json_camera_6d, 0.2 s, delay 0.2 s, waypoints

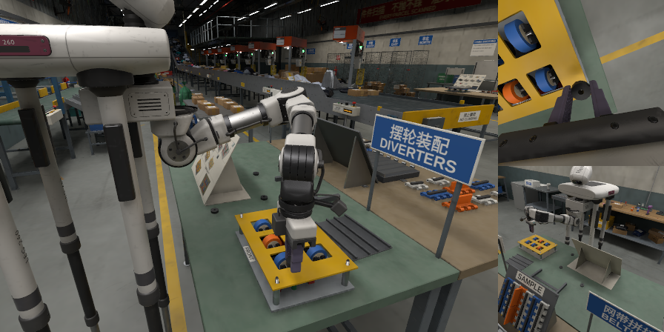R 94 203 590, 1 93 36, 17 35 -92, 28. Base. Camera 534, -1 -93 -36
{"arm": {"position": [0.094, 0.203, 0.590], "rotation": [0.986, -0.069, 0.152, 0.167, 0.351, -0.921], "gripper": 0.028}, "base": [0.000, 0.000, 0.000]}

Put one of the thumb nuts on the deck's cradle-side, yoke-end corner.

{"arm": {"position": [0.174, 0.182, 0.614], "rotation": [0.664, -0.280, 0.693, 0.748, 0.225, -0.625], "gripper": 0.000}, "base": [-0.001, 0.000, 0.000]}
